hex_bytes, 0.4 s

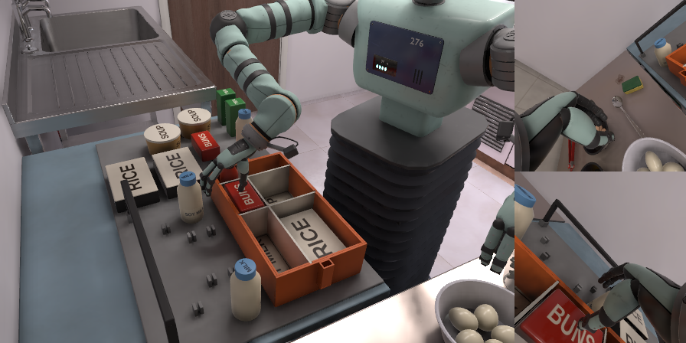R -66 530 667, -19 98 -9, -89 -21 -41, 64, tips 12 2 105, 17 78 105, 3 79 105. L 319 398 364, 0 100 0, 71 0 71, 19, tips 13 -23 105, 18 -55 105, 3 -56 105. Base. Camera 649, 0 59 81, 100 0 0

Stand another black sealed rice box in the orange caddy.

8068107C380080080016A7FF7A77FA80184B8008028468007FE800801800800800C22800800800800800800800800800800800800
